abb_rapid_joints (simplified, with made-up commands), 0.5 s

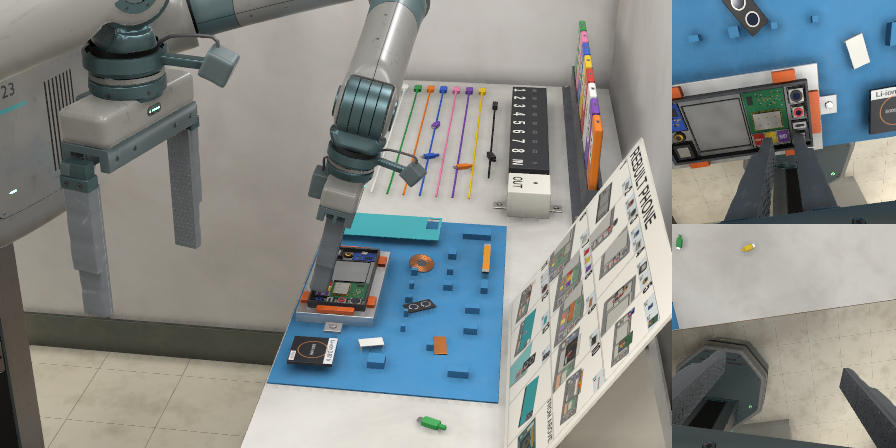R joints 120 54 -93 106 -66 106 -125, 523 -324 314, 0 0 -100, 0 -100 0, 128. L joints 107 37 -117 120 108 -68 90, 460 155 47, -22 -6 -97, 28 -96 0, 22. Torso joints 620. Base. Camera 1047 -1011 768, -39 81 -44, 90 43 -1
T_ROB_R: MoveAbsJ [120.4,54.2,-92.8,106.3,-66.4,105.7,-125.1], v10, fine, tool0;
T_ROB_R: g_MoveTo 128.0;
T_ROB_L: MoveAbsJ [106.7,36.8,-117.4,119.5,107.5,-68.2,89.9], v10, fine, tool0;
T_ROB_L: g_MoveTo 21.6;
Set_torso [620.1];
Set_base [0.0,0.0,0.0];

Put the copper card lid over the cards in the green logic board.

T_ROB_L: MoveAbsJ [107.2,36.0,-116.9,117.6,107.9,-69.0,89.5], v20, fine, tool0;
T_ROB_L: g_MoveTo 48.6;
Set_base [-0.1,0.0,0.0];
